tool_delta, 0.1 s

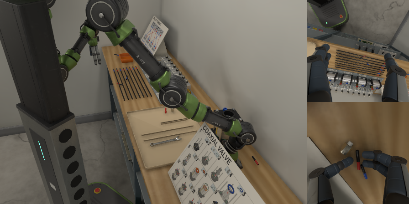R 340 912 804, 14 99 0, 99 -14 1, 18, tips 0 -18 130, 12 17 130, -12 17 131. L -362 658 1492, 0 100 0, -44 0 90, 126, tips 0 75 145, 12 -74 147, -12 -74 147. Base. Camera 1780, 0 55 83, 100 -1 0

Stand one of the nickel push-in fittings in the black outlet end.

R500499505500500500501t500500500i500500500m500500500 L499500500500500500500 B500500500
